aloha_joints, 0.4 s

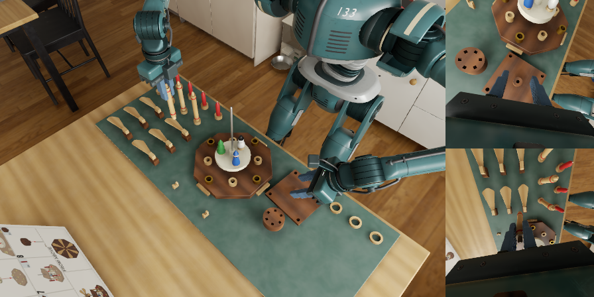R joints 117 32 -115 80 -66 85 -56, 530 -193 211, -1 -1 -100, -99 -13 1, 14. L joints 90 71 -107 113 111 -44 -45, 429 210 70, 16 -60 -79, -96 -29 2, 46. Torso joints 399. Base. Camera 864 421 833, -39 -46 -79, -72 69 -5
[1.571, 1.233, -1.874, 1.965, 1.942, -0.764, -0.792, 0.42, 2.034, 0.562, -2.001, 1.398, -1.157, 1.491, -0.972, 0.12, 0.399, 0.000, 0.000, 0.000]

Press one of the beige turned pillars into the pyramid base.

[1.570, 1.232, -1.874, 1.964, 1.943, -0.762, -0.793, 0.42, 1.983, 0.332, -1.995, 1.319, -1.115, 1.425, -0.726, 0.00, 0.400, 0.000, 0.000, 0.000]
